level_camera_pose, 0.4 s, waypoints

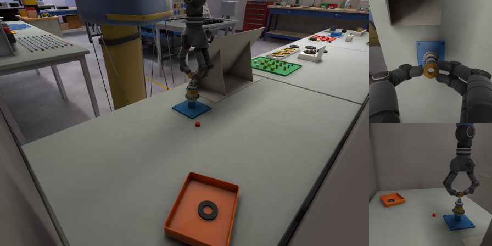R 32 280 749, -1 100 0, 65 1 -76, 26, tips 0 -26 158, 15 22 160, -15 23 160. Base. Camera 425, 0 55 83, 100 0 0
R508570437499600500565501424026t500500500i500500500m500500500 B500500500

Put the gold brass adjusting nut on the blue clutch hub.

R508573437500600500564501424012t500503499i500497499m500495498
